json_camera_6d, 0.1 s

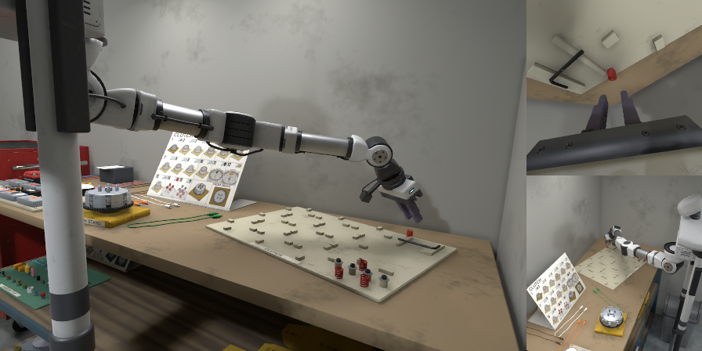R 413 112 917, 55 77 31, -31 -16 94, 24. Base. Camera 299, 4 -99 -14
{"arm": {"position": [0.413, 0.112, 0.917], "rotation": [-0.776, 0.613, -0.148, -0.306, -0.161, 0.939], "gripper": 0.024}, "base": [0.000, 0.000, 0.000]}

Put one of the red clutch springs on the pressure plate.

{"arm": {"position": [0.413, 0.116, 0.919], "rotation": [-0.771, 0.619, -0.151, -0.311, -0.159, 0.937], "gripper": 0.024}, "base": [0.000, 0.000, 0.000]}
